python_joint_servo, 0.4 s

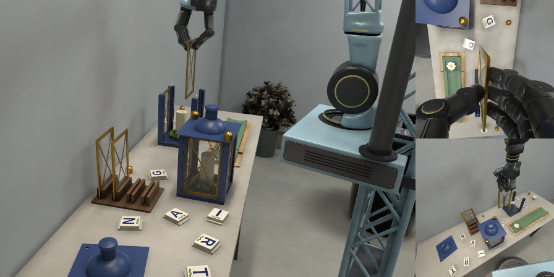R joints -8 2 -5 114 3 58 -16, 579 43 424, 9 5 -99, 94 31 10, 0, tips 0 -12 175, 30 9 178, 0 10 178, -30 9 178. Torso joints 580. Camera -131 1209 651, 44 -81 -38, -87 -50 7
arm.servo_j([-0.143, 0.039, -0.084, 1.996, 0.052, 1.010, -0.285])
arm.gripper.move(0.000)
arm.move_thumb(0.000, -0.012, 0.175)
arm.move_index(0.030, 0.009, 0.178)
arm.move_middle(0.000, 0.010, 0.178)
arm.move_ring(-0.030, 0.009, 0.178)
torso.move(0.580)

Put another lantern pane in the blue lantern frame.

arm.servo_j([-0.059, 0.085, -0.147, 1.947, 0.073, 1.021, -0.440])
arm.move_thumb(0.000, 0.013, 0.162)
arm.move_index(0.030, -0.003, 0.173)
arm.move_middle(0.000, -0.003, 0.172)
arm.move_ring(-0.030, -0.004, 0.172)
